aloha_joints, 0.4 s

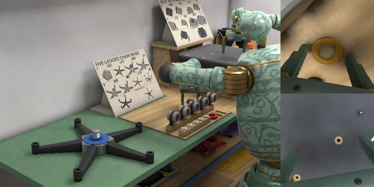R joints 156 62 -114 115 148 -123 132, 477 -330 274, 18 -14 -97, -64 -77 0, 110. L joints 104 14 -97 94 117 -99 62, 509 12 29, 0 0 -100, 75 66 0, 68. Torso joints 177. Base. Camera -673 1587 758, 66 -67 -32, -71 -70 0
[1.814, 0.242, -1.692, 1.638, 2.049, -1.735, 1.089, 0.62, 2.718, 1.075, -1.982, 2.011, 2.584, -2.149, 2.296, 1.00, 0.177, 0.000, 0.000, 0.000]

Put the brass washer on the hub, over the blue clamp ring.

[1.796, 0.244, -1.697, 1.637, 2.023, -1.722, 1.084, 0.62, 2.718, 1.075, -1.982, 2.011, 2.584, -2.149, 2.296, 1.00, 0.177, 0.000, 0.000, 0.000]
